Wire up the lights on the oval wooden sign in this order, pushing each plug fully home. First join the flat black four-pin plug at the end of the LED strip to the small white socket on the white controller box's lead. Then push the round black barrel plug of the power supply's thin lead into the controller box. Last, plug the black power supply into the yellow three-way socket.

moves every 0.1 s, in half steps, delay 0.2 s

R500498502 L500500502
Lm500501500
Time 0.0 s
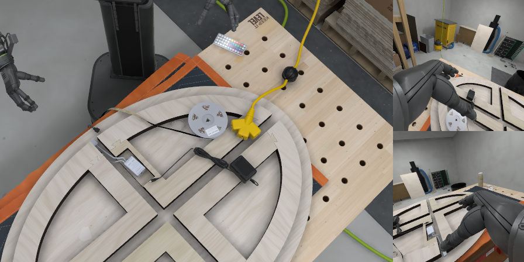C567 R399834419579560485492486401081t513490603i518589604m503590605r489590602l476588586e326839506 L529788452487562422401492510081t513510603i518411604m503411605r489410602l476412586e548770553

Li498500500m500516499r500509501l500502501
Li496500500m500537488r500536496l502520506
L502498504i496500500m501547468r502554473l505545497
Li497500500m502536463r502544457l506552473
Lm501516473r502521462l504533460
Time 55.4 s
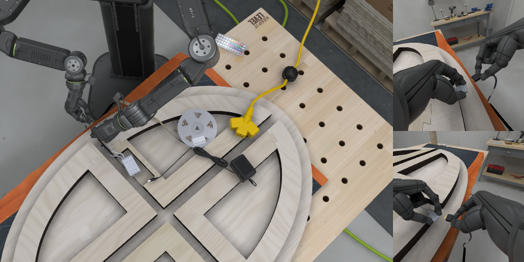C567 R425895425548581467432511428000t513531604i514548605m505538553r491536547l482535543e350844480 L436897417464586536571500570010t510473604i522452605m508449605r491465548l482465543e524838462

L498496500510486490500t510465481m495519490
hold
Lt512465481
hold
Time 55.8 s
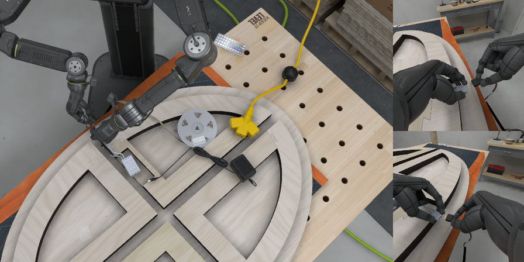C567 R426895425548581467432511427000t513531604i514548605m505538553r491536547l482535543e351843478 L436897416466585540563489577009t509473604i525454604m509448605r491464547l482465543e521832461

Lt512464481i492515493m496520489
hold
Lt512464480i493517492m497519489
Lt508464480m499515491
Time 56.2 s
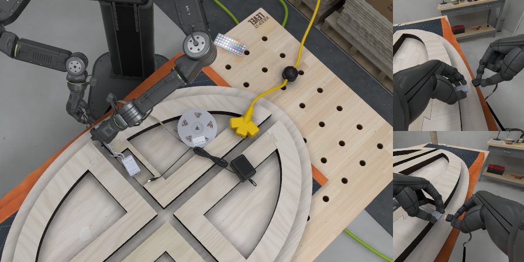C567 R426895425548581467432511427000t513531604i514548605m505538553r491536547l482535543e351843478 L436897416466585540562488577011t512474604i521452605m506449605r491464547l482465543e520831460

L500498504t503464480m500511494
L498498504t498466482i498522490m501508496
hold
Lt495467482i498523489
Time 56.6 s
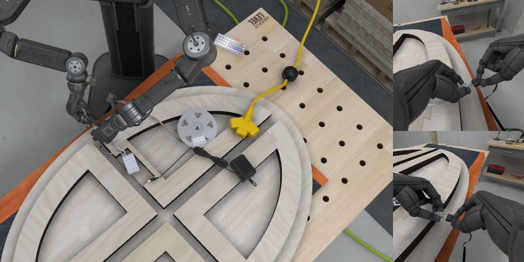C567 R426895425548581467432511427000t513531604i514548605m505538553r491536547l482535543e351843478 L436897416466585540562488577007t523472604i518448606m503455602r491464547l482465543e520831460

Lt494466482i495523489m499511494
hold
hold
hold
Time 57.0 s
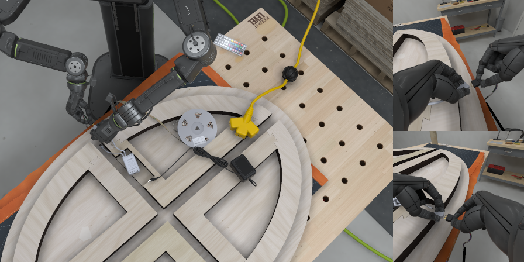C567 R426895425548581467432511427000t513531604i514548605m505538553r491536547l482535543e351843478 L435897416467585540563488577009t520472604i519448606m506452604r491464547l482465543e520831460

Lt498466481i496521490m496514492
hold
hold
hold
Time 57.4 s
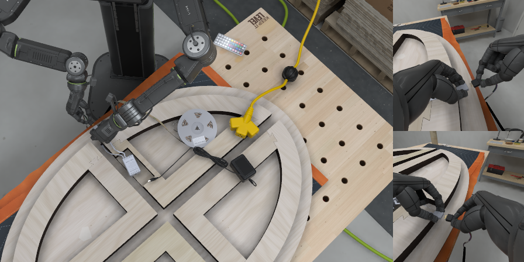C567 R426895425548581467432511427000t513531604i514548605m505538553r491536547l482535543e351843478 L435897416467585540563488577011t513473604i519449606m505450605r491464547l482465543e520831460

hold
Lt502467482m502516491
hold
hold
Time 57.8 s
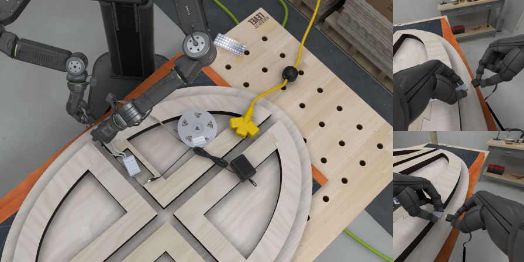C567 R426895425548581467432511427000t513531604i514548605m505538553r491536547l482535543e351843478 L435897416467585540563488577010t513473604i516449606m502450605r491464547l482465543e520831460

hold
hold
Lt501466482
R500500500500498500500
